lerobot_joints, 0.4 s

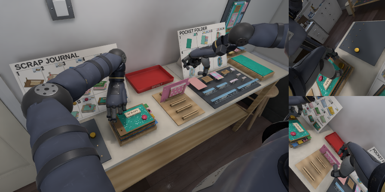R joints -23 113 31 125 92 -49 31, 470 -275 219, 0 0 -100, 94 35 0, 23, tips 16 20 107, 17 74 107, 6 44 74, -10 40 66, -22 39 59. L joints 94 9 -103 64 115 -114 -152, 511 85 99, 0 0 -100, 89 -47 0, 41, tips 15 -19 124, 23 -75 125, 6 -75 125, -10 -40 66, -22 -39 59. Torso joints 606. Base. Camera 106 206 598, 61 -39 -69, -50 -86 6
{"right_j1.pos": -23.4, "right_j2.pos": 113.1, "right_j3.pos": 30.6, "right_j4.pos": 124.5, "right_j5.pos": 91.9, "right_j6.pos": -49.1, "right_j7.pos": 31.4, "right_grip.pos": 24, "right_thumb_x.pos": 16.0, "right_thumb_y.pos": 20.2, "right_thumb_z.pos": 106.7, "right_index_x.pos": 16.6, "right_index_y.pos": 73.6, "right_index_z.pos": 107.3, "right_middle_x.pos": 6.0, "right_middle_y.pos": 43.8, "right_middle_z.pos": 74.4, "right_ring_x.pos": -9.9, "right_ring_y.pos": 40.4, "right_ring_z.pos": 66.3, "right_little_x.pos": -21.6, "right_little_y.pos": 39.3, "right_little_z.pos": 59.4, "left_j1.pos": 93.6, "left_j2.pos": 9.2, "left_j3.pos": -103.1, "left_j4.pos": 63.9, "left_j5.pos": 115.5, "left_j6.pos": -113.7, "left_j7.pos": -152.0, "left_grip.pos": 43, "left_thumb_x.pos": 15.2, "left_thumb_y.pos": -18.8, "left_thumb_z.pos": 124.1, "left_index_x.pos": 23.4, "left_index_y.pos": -75.1, "left_index_z.pos": 125.4, "left_middle_x.pos": 6.0, "left_middle_y.pos": -75.3, "left_middle_z.pos": 125.1, "left_ring_x.pos": -9.7, "left_ring_y.pos": -40.1, "left_ring_z.pos": 65.8, "left_little_x.pos": -21.7, "left_little_y.pos": -39.5, "left_little_z.pos": 59.1, "t1.pos": 606.3, "forward.pos": 0.0, "left.pos": 0.0, "turn_left.pos": 0.0}

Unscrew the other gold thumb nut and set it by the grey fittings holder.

{"right_j1.pos": -23.3, "right_j2.pos": 113.0, "right_j3.pos": 30.7, "right_j4.pos": 124.5, "right_j5.pos": 92.0, "right_j6.pos": -49.2, "right_j7.pos": 31.2, "right_grip.pos": 24, "right_thumb_x.pos": 16.1, "right_thumb_y.pos": 20.4, "right_thumb_z.pos": 106.7, "right_index_x.pos": 16.4, "right_index_y.pos": 73.3, "right_index_z.pos": 107.4, "right_middle_x.pos": 6.0, "right_middle_y.pos": 44.1, "right_middle_z.pos": 74.0, "right_ring_x.pos": -9.7, "right_ring_y.pos": 40.4, "right_ring_z.pos": 66.4, "right_little_x.pos": -21.4, "right_little_y.pos": 39.4, "right_little_z.pos": 59.5, "left_j1.pos": 94.1, "left_j2.pos": 8.0, "left_j3.pos": -104.0, "left_j4.pos": 66.1, "left_j5.pos": 110.9, "left_j6.pos": -114.8, "left_j7.pos": -160.4, "left_grip.pos": 43, "left_thumb_x.pos": 14.4, "left_thumb_y.pos": -18.8, "left_thumb_z.pos": 124.2, "left_index_x.pos": 23.2, "left_index_y.pos": -75.2, "left_index_z.pos": 125.3, "left_middle_x.pos": 6.0, "left_middle_y.pos": -75.3, "left_middle_z.pos": 125.0, "left_ring_x.pos": -9.7, "left_ring_y.pos": -40.3, "left_ring_z.pos": 65.3, "left_little_x.pos": -21.5, "left_little_y.pos": -39.5, "left_little_z.pos": 59.2, "t1.pos": 605.4, "forward.pos": 0.0, "left.pos": 0.0, "turn_left.pos": 0.0}
